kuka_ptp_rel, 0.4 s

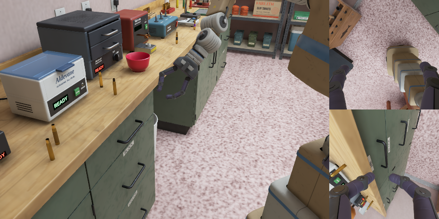R joints 16 93 -65 125 3 -33 -47, 360 -460 184, 69 -2 -73, -52 68 -51, 25, tips 0 -25 145, 0 17 145. L joints 135 17 -134 73 -78 47 -135, 454 279 437, 0 0 -100, 0 -100 0, 126, tips 0 75 146, 0 -74 147. Torso joints 538. Camera 717 340 637, -35 -79 -51, -91 40 0

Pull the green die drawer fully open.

R: PTP_REL {A1 -4.21, A2 -20.08, A3 -3.78, A4 -23.75, A5 20.02, A6 10.59, A7 -25.63}
R: GRIP(25.7)
R: SET_thumb({thumb_x 0.0, thumb_y -3.2, thumb_z 3.3})
R: SET_index({index_x 0.0, index_y 15.8, index_z 5.9})
L: PTP_REL {A1 0.04, A2 0.12, A3 0.02, A4 0.12, A5 0.00, A6 -0.06, A7 0.02}
